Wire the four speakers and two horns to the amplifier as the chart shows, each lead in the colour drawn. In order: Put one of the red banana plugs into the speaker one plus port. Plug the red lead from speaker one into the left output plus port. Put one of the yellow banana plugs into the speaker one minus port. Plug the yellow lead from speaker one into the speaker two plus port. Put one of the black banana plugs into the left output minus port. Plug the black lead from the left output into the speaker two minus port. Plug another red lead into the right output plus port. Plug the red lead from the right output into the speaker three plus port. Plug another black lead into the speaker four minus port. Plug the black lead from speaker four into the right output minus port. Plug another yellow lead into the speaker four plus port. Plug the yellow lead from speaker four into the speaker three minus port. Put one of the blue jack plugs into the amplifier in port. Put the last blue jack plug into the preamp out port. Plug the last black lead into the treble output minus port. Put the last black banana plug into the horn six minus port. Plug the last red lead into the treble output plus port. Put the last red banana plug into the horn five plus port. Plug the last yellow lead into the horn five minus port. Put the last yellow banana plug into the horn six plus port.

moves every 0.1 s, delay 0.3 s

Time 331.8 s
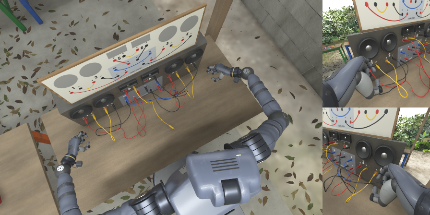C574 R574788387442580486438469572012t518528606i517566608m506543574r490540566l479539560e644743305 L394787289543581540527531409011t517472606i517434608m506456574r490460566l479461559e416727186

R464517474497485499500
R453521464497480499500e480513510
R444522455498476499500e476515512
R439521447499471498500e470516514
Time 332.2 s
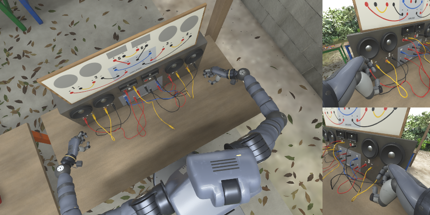C574 R565793379446581476429472564012t518528606i517566608m506543574r490540566l479539560e640747307 L394787289543581540527531409011t517472606i517434608m506456574r490460566l479461559e416727186

R437518440500467498500e464516517
R439513436501464497500e460513519
R444509434503462497500e457510520
R452506436505461496500e455506520
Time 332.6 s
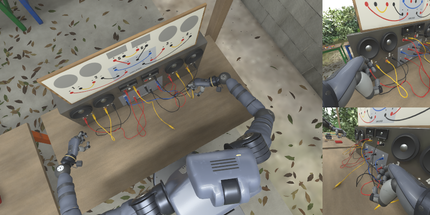C574 R540802356463581455408475530012t518528606i517566608m506543574r490540566l479539560e628753313 L394787289543581540527531409011t517472606i517434608m506456574r490460566l479461559e416727186

R462503441506461496500e455502520
R472501449508462495500e457498519
R481501458509465495500e460495517
R488500467509469495500e464493515
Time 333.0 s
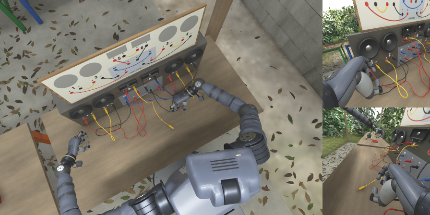C574 R519805326501587450408482466012t518528606i517566608m506543574r490540566l479539560e609756321 L394788289543581540527531409011t517472606i517434608m506456574r490460566l479461559e416727186

R494500476508474495500e469492512
R497500484507480496500e476493509
R499500490505485497500e482494506
R500499494503491498500e489496504
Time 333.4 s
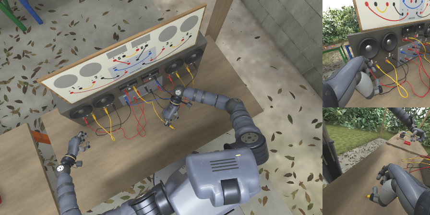C574 R515806314525591466428494431012t518528606i517566608m506543574r490540566l479539560e593753328 L394788289543581540527531409011t517472606i517434608m506456574r490460566l479461559e416727186

hold
hold
hold
R499507502
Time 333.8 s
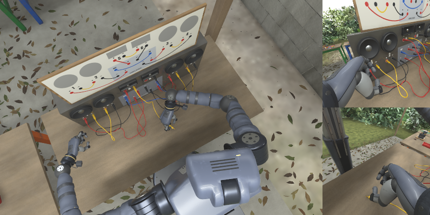C574 R515806311532591475439500421012t518528606i517566608m506543574r490540566l479539560e588752330 L394788289543581540527531409011t517472606i517434608m506456574r490460566l479461559e416727186

R497516505
R496528508
R494536511
R493540512
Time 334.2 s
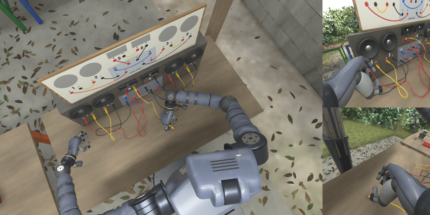C574 R514810313532591475439500421012t518528606i517566608m506543574r490540566l479539560e587752329 L394787289543581540527531409011t517472606i517434608m506456574r490460566l479461559e416727186

R493539512
R495531509
R497520506
R499509503
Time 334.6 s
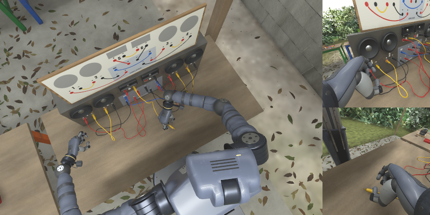C574 R512825317532591475439500421012t518528606i517566608m506543574r490540566l479539560e577756325 L394788289543581540527531409011t517472606i517434608m506456574r490460566l479461559e416727186

hold
R500500501
hold
hold
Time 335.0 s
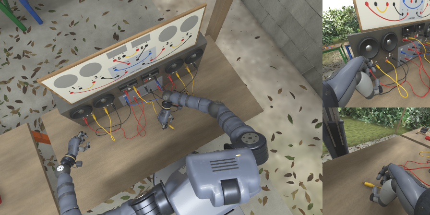C574 R511831319532591475439500421012t518528606i517566608m506543574r490540566l479539560e573756323 L394788289543581540527531409011t517472606i517434608m506456574r490460566l479461559e416727186

hold
hold
R504507496500496500500
R507514493500492500500
R507517491500492500500
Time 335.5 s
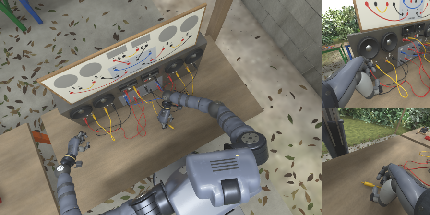C574 R511831319532591475439500421012t518528606i517566608m506543574r490540566l479539560e573756323 L394788289543581540527531409011t517472606i517434608m506456574r490460566l479461559e416727186

R506515493500495500500
R504512496
R501509499500499500500
R500506500
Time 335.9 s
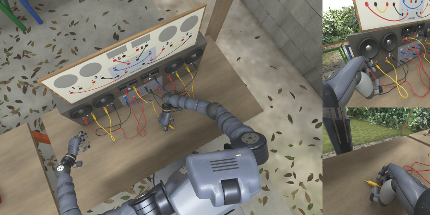C574 R514838316535591478447500415012t518528606i517566608m506543574r490540566l479539560e570758321 L394788289543581540527531409011t517472606i517434608m506456574r490460566l479461559e416727186

R500503500
hold
hold
hold
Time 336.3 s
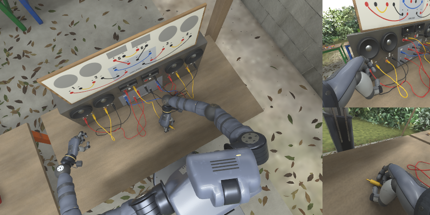C574 R514840316535591479448500415012t518528606i517566608m506543574r490540566l479539560e568758320 L394788289543581540527531409011t517472606i517434608m506456574r490460566l479461559e416727186

Rt500504500i501496500
R500499500t500505500i501495500
hold
R500499500i500495500
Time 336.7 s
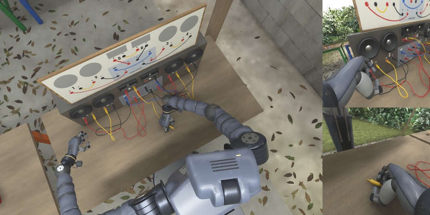C574 R514840316535591479448500415009t518530606i518564608m506543574r490540566l479539560e568758320 L394788289543581540527531409011t517472606i517434608m506456574r490460566l479461559e416727186

Ri500495500
Rt500501500i500495500
Rt500503500i501495500
Rt500503498i501496498
